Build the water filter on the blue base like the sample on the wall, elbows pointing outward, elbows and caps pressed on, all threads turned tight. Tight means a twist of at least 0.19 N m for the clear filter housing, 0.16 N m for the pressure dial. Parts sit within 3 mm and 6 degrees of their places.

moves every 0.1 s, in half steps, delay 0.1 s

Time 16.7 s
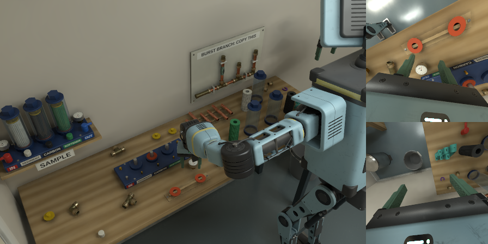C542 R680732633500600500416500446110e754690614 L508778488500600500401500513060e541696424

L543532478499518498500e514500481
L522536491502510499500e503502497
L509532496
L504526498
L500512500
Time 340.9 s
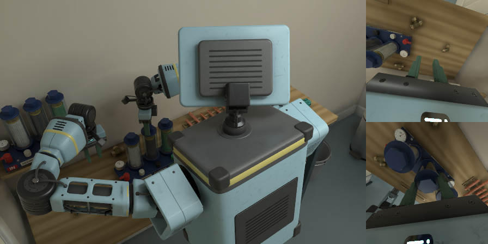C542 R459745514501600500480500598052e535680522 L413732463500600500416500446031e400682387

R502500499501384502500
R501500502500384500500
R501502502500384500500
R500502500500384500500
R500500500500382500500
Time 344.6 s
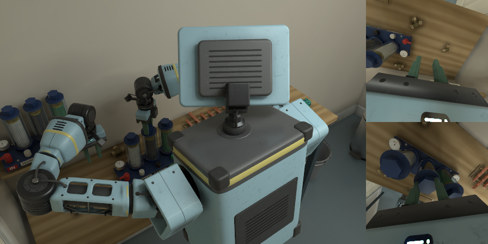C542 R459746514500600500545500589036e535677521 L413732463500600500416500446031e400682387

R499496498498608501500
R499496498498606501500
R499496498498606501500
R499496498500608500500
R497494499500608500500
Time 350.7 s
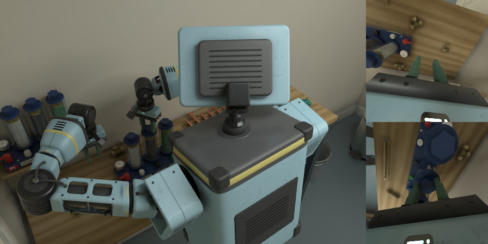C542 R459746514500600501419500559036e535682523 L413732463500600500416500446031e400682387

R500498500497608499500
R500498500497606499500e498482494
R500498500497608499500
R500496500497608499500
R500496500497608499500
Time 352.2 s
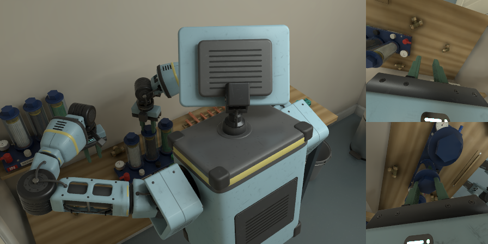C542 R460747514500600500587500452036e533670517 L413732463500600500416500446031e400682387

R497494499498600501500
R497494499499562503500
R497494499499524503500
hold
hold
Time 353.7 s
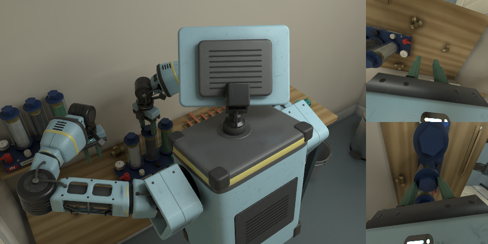C542 R459746514500600499588500453052e534672518 L413732463500600500416500446031e400682387

R502500499501394502500
R500500500500396500500
R500500500500396500500
R500502500500394500500
R500500500501396502500
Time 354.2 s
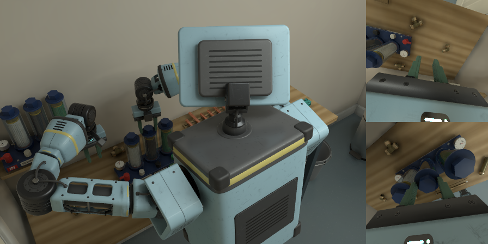C542 R459746513500600500588500548052e534677521 L413732463500600500416500446031e400682387

R500500500500396500500e501508502
R500500500500396500500
R500502500500396500500
R500502500501394502500
R501500502501394502500
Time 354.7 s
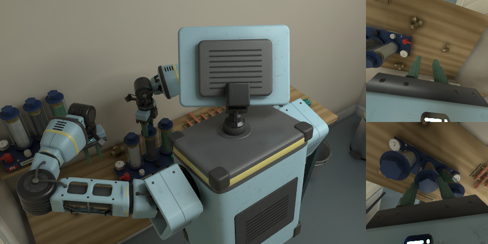C542 R459747513501600500509500600052e535680522 L413732463500600500416500446031e400682387

R501500502500402500500
R500500500500440500500
R499500498500478500500
hold
hold
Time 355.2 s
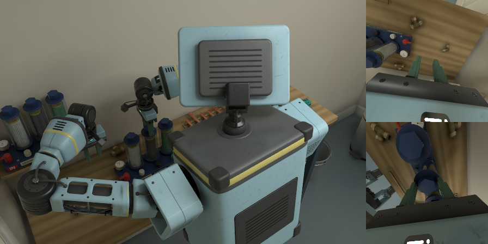C542 R459747514501600500453500588052e535682523 L413732463500600500416500446031e400682387

R500500500500502500478
hold
hold
hold
R500498500500506500500
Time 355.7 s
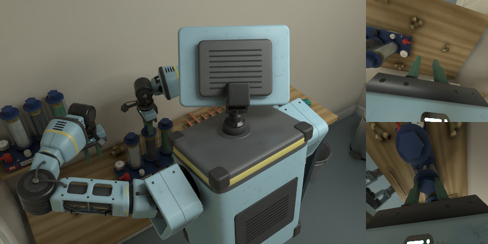C542 R459747514501600500454500589036e535682523 L413732463500600500416500446031e400682387

R500498500500540500500
R500498500500576500494
R500498500500592500500e500484494
R500498500500594500500
R500498500500596500500
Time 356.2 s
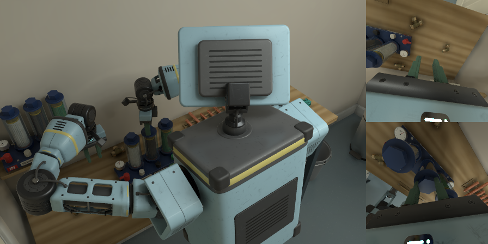C542 R459747514500600500516500599036e535679522 L413732463500600500416500446031e401681387

R500498500500596500500
R500498500500596500500
R499498498499596498500
R499498498499596498500
R499496498499596498500
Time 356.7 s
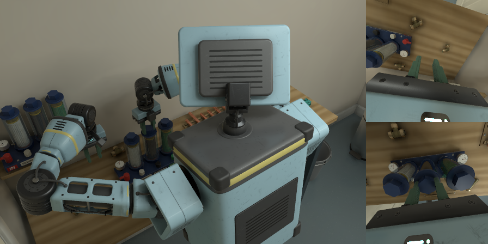C542 R459747514500600500583500556036e535677521 L413732463500600500416500446031e401681387

R499496498497596499500e496480491
R499496498497596499500
R499496498497596499500
R497496499498592501500
R497496499498572501500
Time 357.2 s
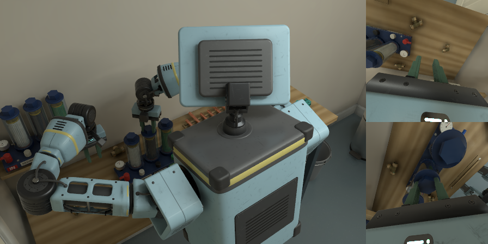C542 R460747514500600500596500470036e534672519 L413732463500600500416500446031e400682387

R497496499498548501500
R497496499498532501500
R497496499498524501500
R497496499498514501500
hold
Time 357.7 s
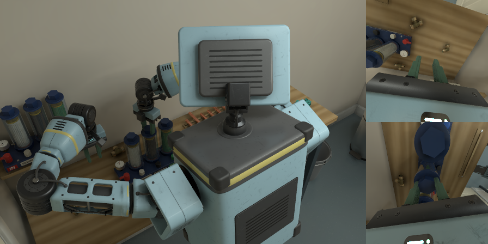C542 R460747514500600501579500439036e533670517 L413732463500600500416500446031e401682387

hold
R497496499498504501516
hold
hold
hold
hold
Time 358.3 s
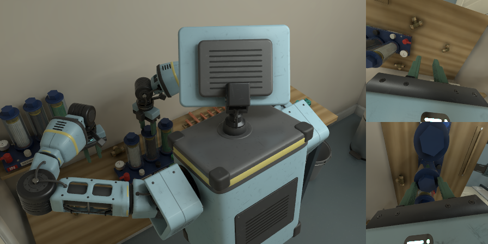C542 R459747513500600500578500438052e533670517 L413732463500600500416500446031e400682387

hold
hold
R502476499
R504450500502496499500
R516426507502480499500
R531422511499460498500
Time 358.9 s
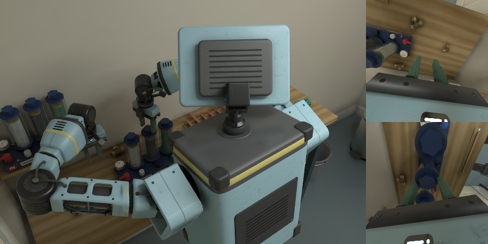C542 R460740514500600501580501440052e536665517 L413732463500600500416500446031e400682387

R545444520500440500500
R556474526500424500500
R562494529500416500500
R561500527500416500500
R560502525500416500500
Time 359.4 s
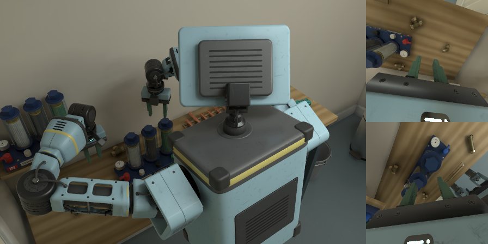C542 R474730520500600500600500500052e551663527 L413733463500600500416500446031e400682387

R561502527500416500500
R563502528500416500500e560506529
R561502527502416499500
R561502527502416499500
R560502525500416500500
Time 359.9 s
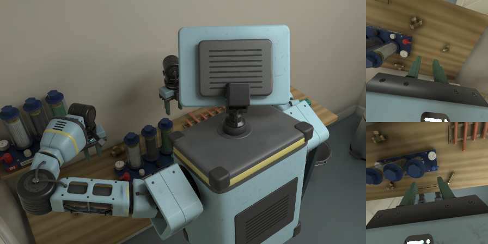C542 R490730527500600501570500571052e568665535 L413732463500600500416500446031e400682387

R561502527500416500500
R561502527500416500500
R563502526499416498500e562514513
R561502527500416500500e562512509
R561502527500416500500
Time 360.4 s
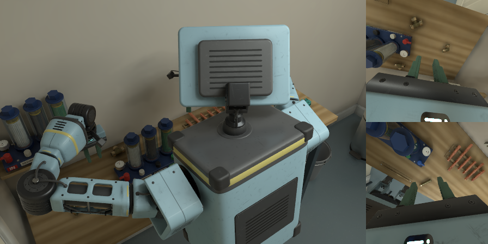C542 R507731534500600500499500600052e586670540 L413732463500600500416500446031e400682387

R561502527500416500500
R561504527500416500500
R561502527500416500500
R561500527502416499500e561514496
R563502526502416499500e560512493
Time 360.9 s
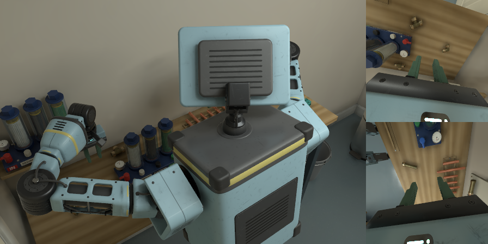C542 R524731541499600500429500570052e603676540 L413732463500600500416500446031e400682387

R563502526500416500500e559516491
R561502527500414500500e556518490
R561504527500414500500e556520488
R561502527500416500500e552518485
R558500526500418500500e550514484
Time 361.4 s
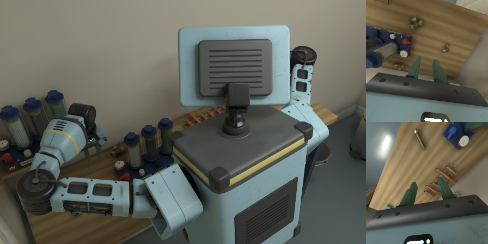C542 R541732548499600500400499498052e619681536 L413733463500600500416500446031e400682387

R555502523502424499500e543514484
R542504517502442499500e531510487
R527498513500462500500e522508491 L500498500500500500500
R513502505499480498500e507504497
hold
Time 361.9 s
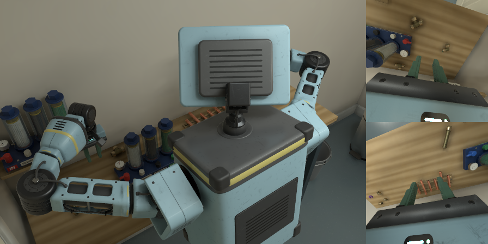C542 R552732552500600499415500447052e626684534 L414733463500600500416500446031e400682387

R498496501 L498496501
hold
hold
hold
hold
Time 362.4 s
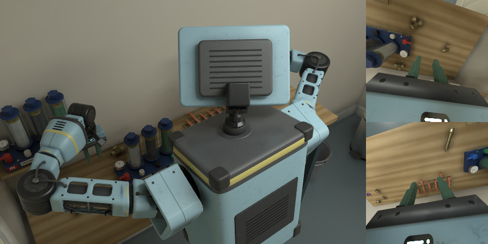C542 R552732552500600500416500446052e626683534 L413732463500600500416500446031e400682387

hold
hold
hold
hold
hold
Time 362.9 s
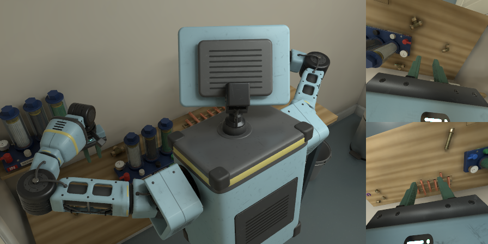C542 R552732552500600500416500446052e626683534 L413732463500600500416500446031e400682387

done
